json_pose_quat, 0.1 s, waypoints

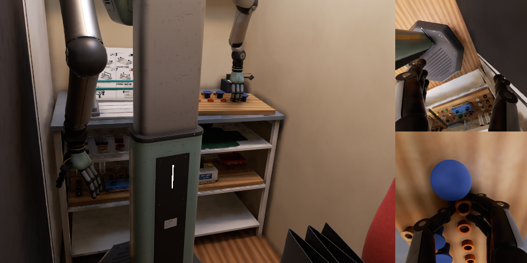R 426 -660 849, -1 -1 -100, -94 34 0, 29, tips 0 -19 143, 23 16 144, 0 28 147, -23 16 145. L 75 250 671, 0 2 -100, 66 75 2, 126, tips 0 76 145, 23 -74 147, 0 -74 147, -23 -74 147. Base. Camera -1014 407 1301, 81 -47 -35, -48 -87 6
{"right": {"position": [0.426, -0.660, 0.849], "rotation": [0.006, 0.576, -0.818, 0.003], "gripper": 0.029, "thumb": [0.000, -0.019, 0.143], "index": [0.023, 0.016, 0.144], "middle": [0.000, 0.028, 0.147], "ring": [-0.023, 0.016, 0.145]}, "left": {"position": [0.075, 0.250, 0.671], "rotation": [0.006, -0.355, -0.935, -0.010], "gripper": 0.126, "thumb": [0.000, 0.076, 0.145], "index": [0.023, -0.074, 0.147], "middle": [0.000, -0.074, 0.147], "ring": [-0.023, -0.074, 0.147]}, "base": [0.000, 0.000, 0.000]}

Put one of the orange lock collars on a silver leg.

{"right": {"position": [0.427, -0.659, 0.871], "rotation": [0.000, 0.575, -0.818, 0.000], "gripper": 0.014, "thumb": [0.000, -0.003, 0.138], "index": [0.023, 0.011, 0.144], "middle": [0.000, 0.005, 0.141], "ring": [-0.023, 0.011, 0.143]}, "left": {"position": [0.075, 0.251, 0.671], "rotation": [0.004, -0.358, -0.934, -0.009]}}
